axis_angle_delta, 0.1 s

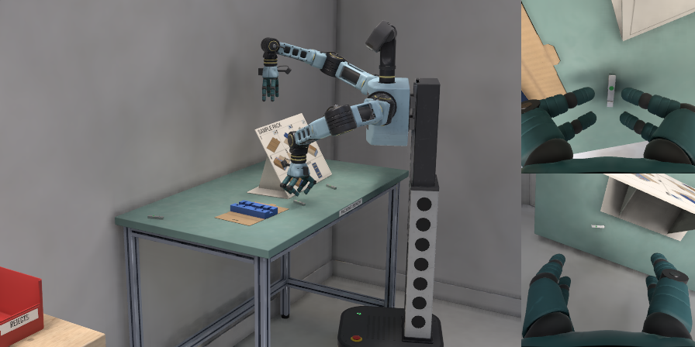R 554 -232 1199, 0 0 -100, 0 100 0, 112, tips 19 -66 131, 19 66 131, -19 66 131, -19 -66 131. L 370 255 893, 0 0 -100, -64 -77 0, 29, tips 19 22 109, 19 -23 109, -19 -23 109, -19 23 109. Base. Camera 40 2936 1684, 17 -95 -25, -98 -17 -1

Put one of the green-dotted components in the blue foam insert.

right position: 0.0 0.0 0.0; thumb: 0.0 0.0 0.0; ring: 0.0 0.0 0.0
left position: 0.0 0.0 0.0; rotation: 0.11 0.99 -0.13 0.2; gripper: 2.5; thumb: 0.0 -0.1 0.0; index: 0.0 0.2 0.0; middle: 0.0 0.2 0.0; ring: 0.0 -0.1 0.0
base: 0.0 0.0 0.0
